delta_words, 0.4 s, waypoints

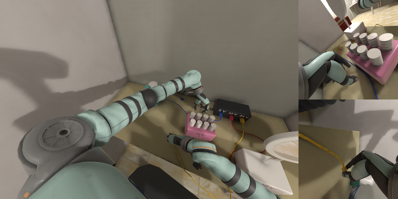R 97 538 224, 15 76 63, -97 -1 24, 0, tips 11 30 104, 14 47 105, 6 38 53. L 272 504 363, -9 98 -15, -84 0 54, 18, tips 12 -18 105, 13 -61 105, 6 -36 62. Base. Head 35 42. Camera 1385, -5 73 68, 100 6 0

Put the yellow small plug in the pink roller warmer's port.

R right 50 near 30 tipaway 0t506529485i506470482m500500500 L left 4 down 14 near 12 tipaway 0 open 1t500500500i500499500m500500499 B500500500 E500500
